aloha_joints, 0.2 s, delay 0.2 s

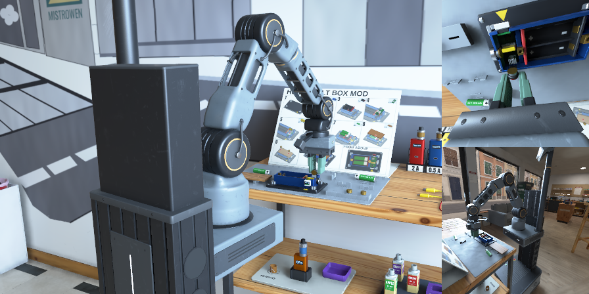R joints 5 23 112 0 44 -15, 476 -33 902, 0 0 -100, -18 98 0, 17. Torso joints 468. Base. Camera -756 -711 1281, 74 64 -21, 65 -76 -3
[0.080, 0.406, 1.963, 0.003, 0.773, -0.259, 0.18, 0.468, 0.000, 0.000, 0.000]

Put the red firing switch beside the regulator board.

[0.083, 0.401, 1.976, 0.005, 0.757, -0.263, 0.12, 0.468, 0.000, 0.000, 0.000]
